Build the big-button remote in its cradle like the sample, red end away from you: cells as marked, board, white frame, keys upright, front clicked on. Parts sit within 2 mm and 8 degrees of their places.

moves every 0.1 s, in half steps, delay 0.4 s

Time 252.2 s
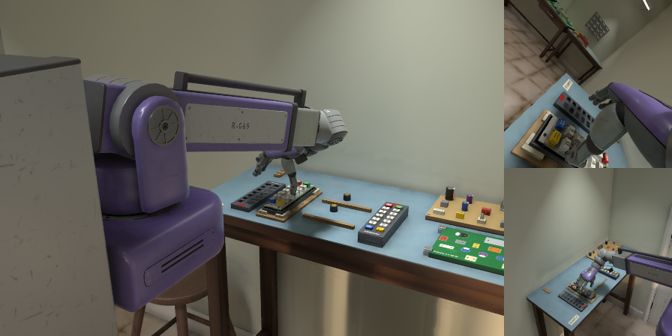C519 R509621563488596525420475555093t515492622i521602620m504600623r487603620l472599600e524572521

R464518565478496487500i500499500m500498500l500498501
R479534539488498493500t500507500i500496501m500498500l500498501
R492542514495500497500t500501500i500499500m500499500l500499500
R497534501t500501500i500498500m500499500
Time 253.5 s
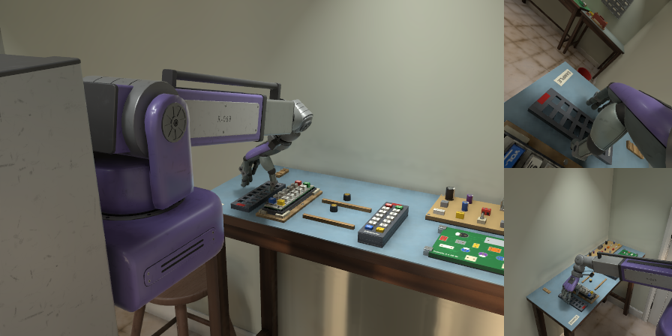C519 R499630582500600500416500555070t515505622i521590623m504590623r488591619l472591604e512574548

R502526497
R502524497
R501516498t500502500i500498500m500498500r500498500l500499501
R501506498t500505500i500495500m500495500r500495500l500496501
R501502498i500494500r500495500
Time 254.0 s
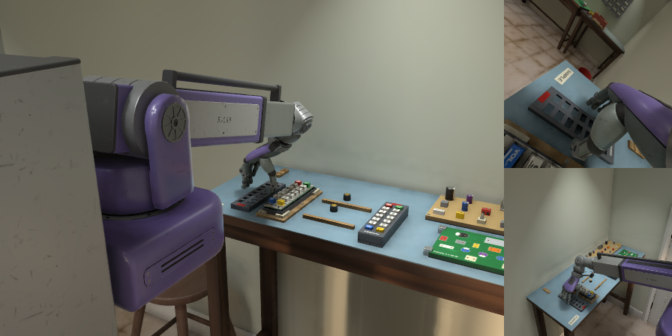C519 R499632582500600500416500555070t515505622i521590623m504591623r488591619l472591604e513576548

Ri500493500m500495500r500495500l500497501
Rt500502500i500492500m500495500r500495500l500501500
Ri500492500m500495500r500495500
Rt500499500i500499500m500495500r500495500l500498501
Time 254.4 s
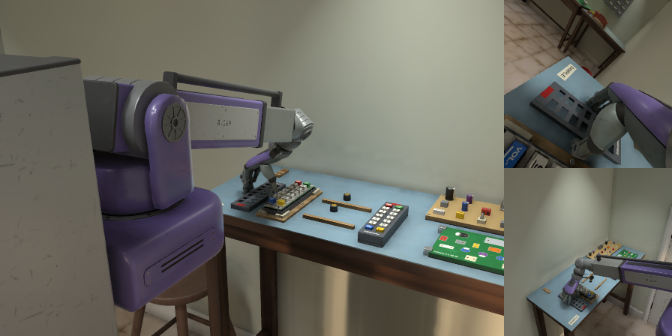C519 R499636581500600500416500555064t515508622i521587623m504587623r488588619l472589604e513579548

Rt500498500m500495500r500495500
Rm500495500r500495500l501496501
Rt500505500i500497501m500499500r500494500l501495501
Rt500517498i500492500m500498499r500496500l500492502
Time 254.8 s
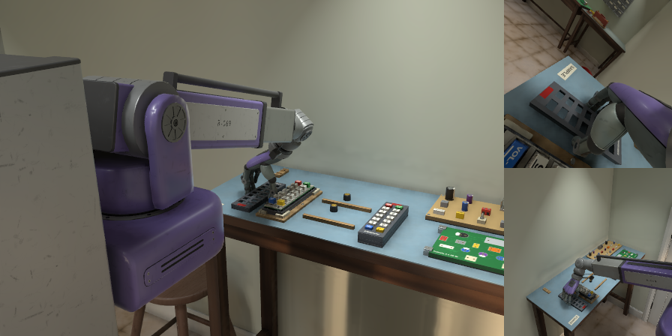C519 R499636581500600500416500555056t515509622i521580623m504582623r488582619l472588605e513579548

Rt501526496i500487499m500496499r500498500l500492502
Rt501527494i500486498m500493498r500496499
hold
R501496498t500524495
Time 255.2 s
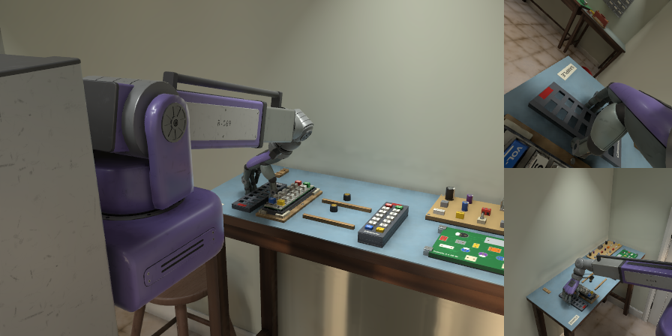C519 R499636581500600500416500555055t515509622i521579623m504579623r488577620l473583606e513579548

R501488498i500484498m500492498r501496499
R501472498t499523495
R499452497500502500500
R502442497500510500500
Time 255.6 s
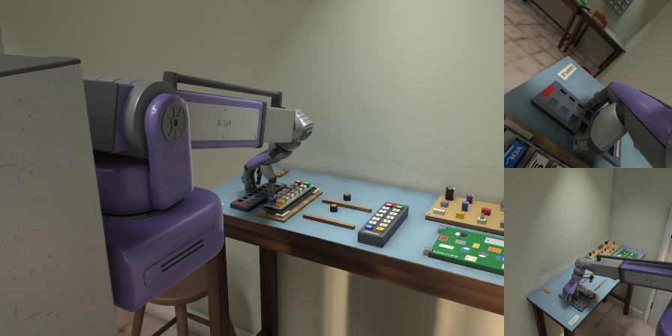C519 R499636581500600500416500555052t516512623i521580623m504580623r487579619l472576608e513579548

R506444494502524501500
R510458492502540501500
R512476491500554500500
R515490490500564500500
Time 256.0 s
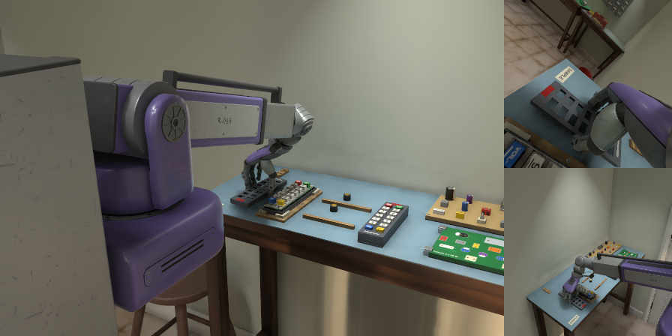C519 R499630581500600500417500556052t516512623i521579623m504579623r488579619l472576608e512573547

R516498489500568500500
R517500487500570500500
R516498489501568498500
R516498489501568498500t498524495i499485499
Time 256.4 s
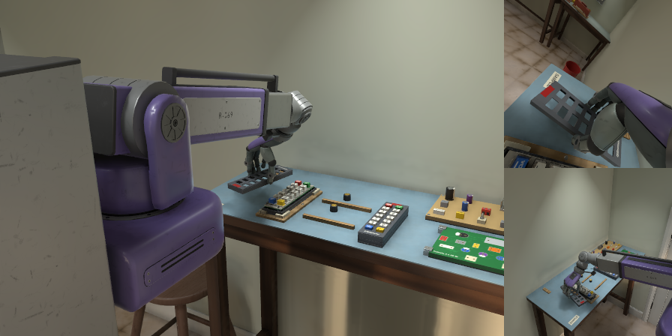C519 R501623580500600500436500577052t516512623i521579623m504579623r488579619l472576608e509568539

R516498489501568498500
R516500489501568498500
R515498490501570498500
R515498490500570500500
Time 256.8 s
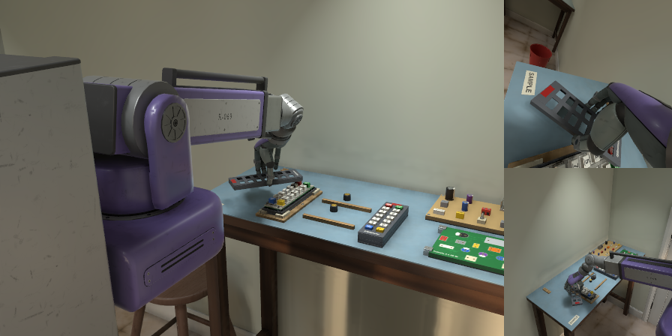C519 R505623578500600500479500598052t516512623i521579623m504579623r488579619l472576608e502567530

R515498490500568500500
R518500490499568497500
R518500490499568497500
R516500489498570499500
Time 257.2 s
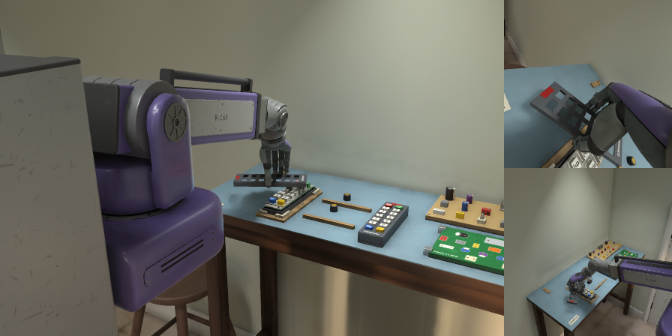C519 R508623577499600500525500597052t515512623i521579623m504580623r488579619l472576608e493567526

R516500489498570499500
R518500490498570499500
R518498490499570497500
R518498490499570497500
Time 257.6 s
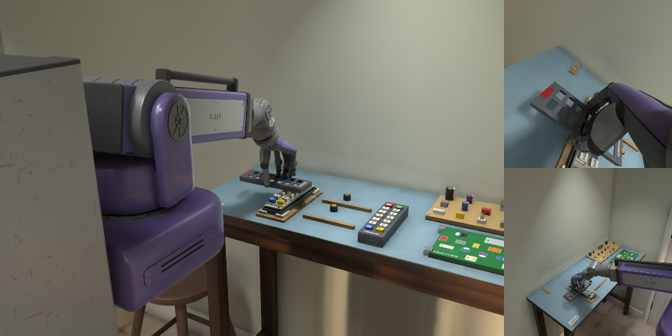C519 R511623575499600500561500579052t515512623i521579623m504580623r488579619l472576608e488567528

R518500490498568499500
R517500491498568499500
R515498490498568499500
R516498489498570499500
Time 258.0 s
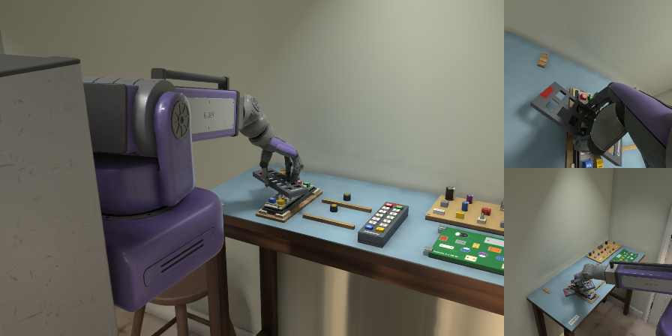C519 R514623573499600501591501542052t515512623i521579623m504580623r488579619l472576608e483567534

R518498490499570502500
R517500491499566502500
R515500490497558501500
R510500492497542501500
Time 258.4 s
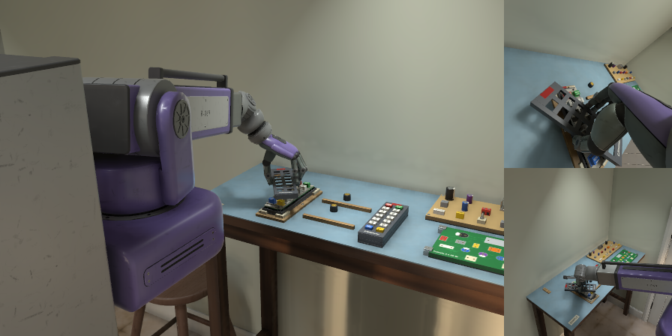C519 R517623572500600501600500497052t515512623i521579623m504580623r488579619l472576608e482568544

R506500494498524499500
R504502498500512500500
R502508497
R501510498
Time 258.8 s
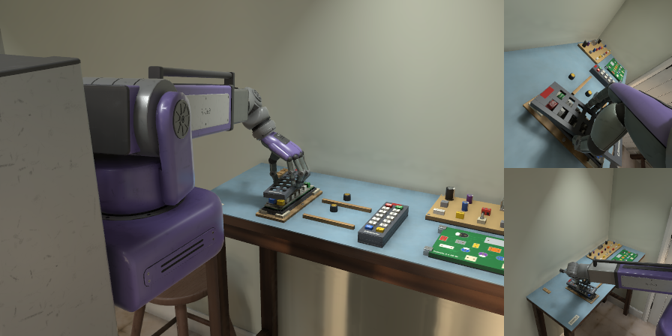C519 R520623570500600501588501452052t515512623i521579623m504580623r488579619l472576608e487568556

hold
R501500498
Rt500524494i500485498m501493499r500496500
hold
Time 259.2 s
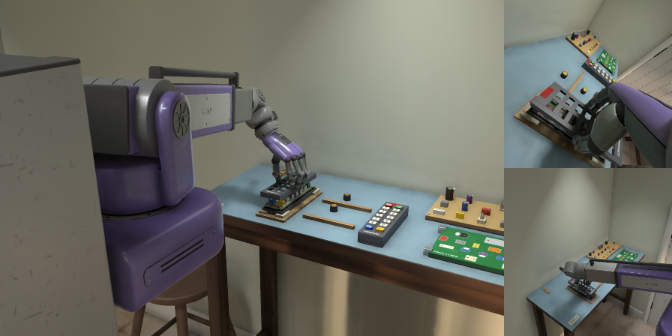C519 R521624569500600501583501445052t515512623i521579623m504580623r488579619l472576608e488569558

hold
R501500498
R501504498
R501510498503498499500
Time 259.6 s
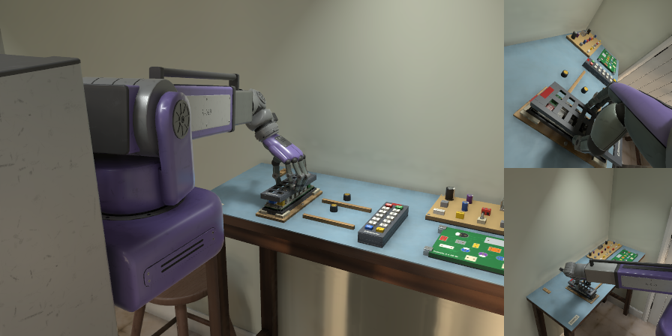C519 R521625569500600501583501445052t515512623i521579623m504580623r488580619l472576608e488570558

R502514497504498500500
R502514497504498500500
R502510497
R501508498
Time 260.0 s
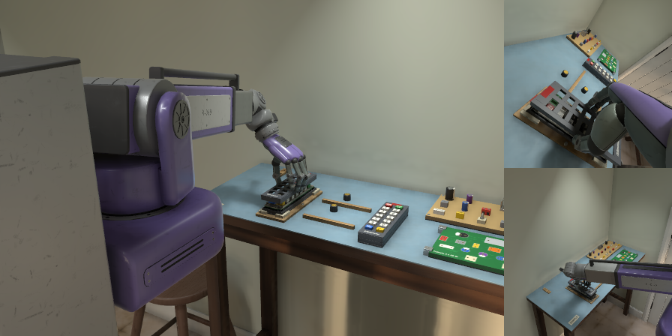C519 R521625569500600501583501445052t515512623i521580623m505580623r488580619l472576608e488570557

R501506498
R501504498
R500502500
hold
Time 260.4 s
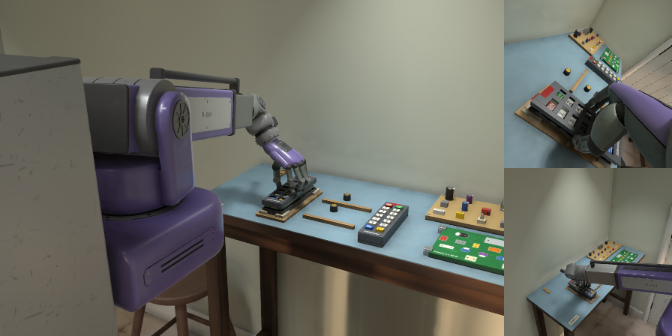C519 R521628569500600503584502446052t515512623i521580623m505580623r488580619l472576608e488572556

R498498499
hold
R498498496t501523495m500492499
R499498495
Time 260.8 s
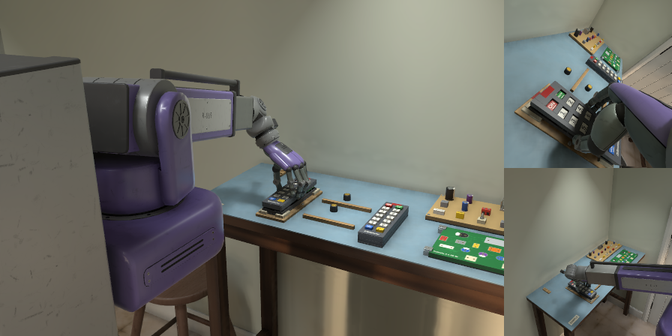C519 R521629570500600503584502446052t515512623i521580623m505580623r488580619l472576608e488573557

R501498494
R504498493
R506498497
hold
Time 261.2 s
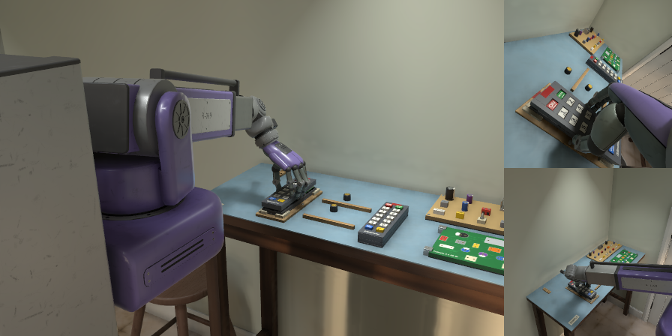C519 R521629570500600503584502446052t515512623i521580623m505580623r488580619l472576608e488573556

R503498502
R501498503
R499498502
hold
